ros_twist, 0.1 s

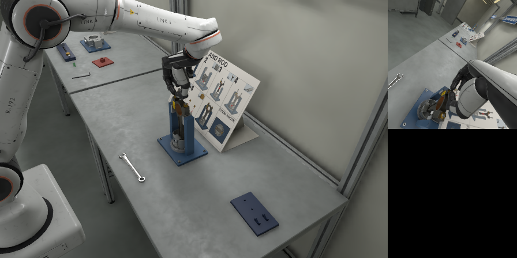R 642 113 216, 1 0 -100, 12 99 0, 0, tips 23 52 155, 27 79 157, 9 63 107, -14 58 95, -31 56 85. Base. Camera 127 -633 778, 49 62 -62, 78 -62 0

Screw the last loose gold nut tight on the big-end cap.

twist: {linear: {x: 0.000, y: 0.000, z: 0.000}, angular: {x: 0.00, y: 0.00, z: 0.00}}
gripper: {position: 0.000}
thumb: {thumb_x: -0.008, thumb_y: -0.052, thumb_z: 0.009}
index: {index_x: -0.007, index_y: 0.056, index_z: 0.016}
middle: {middle_x: 0.000, middle_y: 0.000, middle_z: 0.000}
ring: {ring_x: 0.000, ring_y: 0.000, ring_z: 0.000}
little: {little_x: 0.000, little_y: 0.000, little_z: 0.000}
cmd_vel: {linear: {x: 0.000, y: 0.000}, angular: {z: 0.00}}
